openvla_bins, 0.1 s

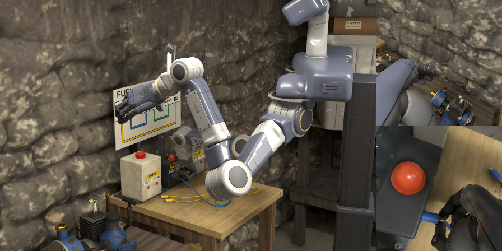R -47 237 2287, -43 88 18, 65 17 74, 0, tips 17 42 104, 19 50 107, 6 45 63, -11 43 56, -22 42 51. L -139 -44 1560, -10 48 87, 98 -9 17, 96, tips 15 12 123, 21 -106 124, 4 -106 125, -13 -107 122, -28 -104 102. Base. Camera 907, 0 -96 -28

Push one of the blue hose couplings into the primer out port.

127 130 128 128 128 128 0 127 120 132 126 137 133 128 128 130 128 128 130 128 128 130 128 128 128 128 128 128 255 128 128 128 128 128 128 128 128 128 128 128 128 128 128 128 128 128 128
